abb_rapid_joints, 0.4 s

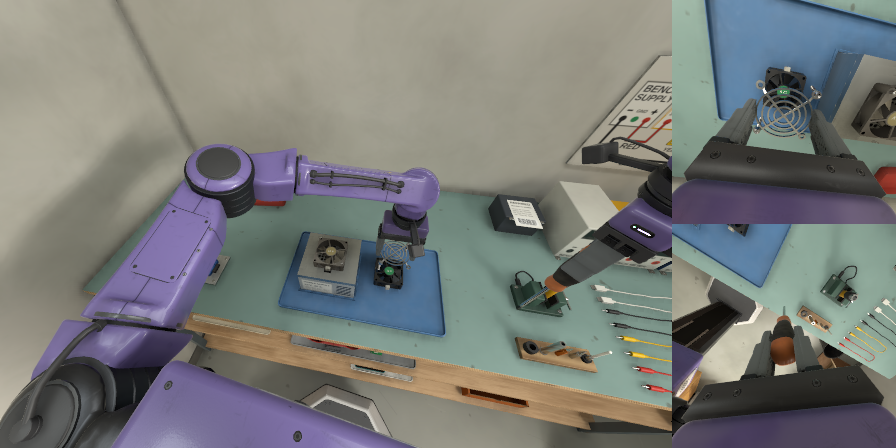R joints 116 68 96 115 -8 -147 -116, 399 -276 341, 0 0 -100, 74 -67 0, 29. L joints 102 10 74 83 -48 -94 103, 495 -30 131, -1 0 -100, -10 100 0, 75. Torso joints 735. Base. Head 16 50. Camera 125 21 647, 62 18 -77, 28 -96 0
T_ROB_R: MoveAbsJ [116.0,67.6,95.8,115.3,-7.7,-146.6,-115.7], vmax, fine, tool0;
T_ROB_R: g_MoveTo 28.5;
T_ROB_L: MoveAbsJ [101.9,9.8,73.9,82.6,-47.7,-93.5,103.0], vmax, fine, tool0;
T_ROB_L: g_MoveTo 74.9;
Set_torso [735.4];
Set_base [0.0,0.0,0.0];
Set_head [16.1,50.0];

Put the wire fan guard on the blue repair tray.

T_ROB_R: MoveAbsJ [115.9,67.6,95.8,115.4,-7.8,-146.5,-115.7], vmax, fine, tool0;
T_ROB_R: g_MoveTo 18.5;
T_ROB_L: MoveAbsJ [96.1,9.1,72.0,81.4,-55.1,-88.2,101.5], vmax, fine, tool0;
T_ROB_L: g_MoveTo 64.9;
